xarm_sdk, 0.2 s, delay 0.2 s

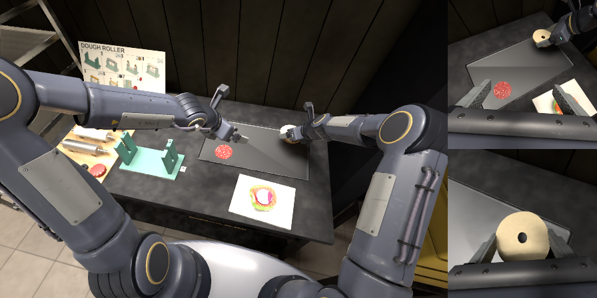R 674 -123 69, 51 32 -80, 52 -85 -1, 84. L 490 101 238, 55 -35 -76, -54 -84 0, 110. Base. Camera 45 17 748, 57 14 -81, 24 -97 0
right.set_servo_cartesian([673.8, -122.7, 68.6, -179.3, -36.7, 30.9])
right.set_gripper_position(651)
left.set_servo_cartesian([489.6, 100.8, 237.7, -179.8, -40.4, -33.0])
left.set_gripper_position(850)
base.move(0.0, 0.0, 0.0)

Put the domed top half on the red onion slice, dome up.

right.set_servo_cartesian([660.7, -111.1, 134.1, -163.6, -36.7, 17.8])
right.set_gripper_position(645)
left.set_servo_cartesian([493.9, 98.1, 245.8, -185.0, -44.2, -32.6])
base.move(-0.1, -0.1, 0.0)
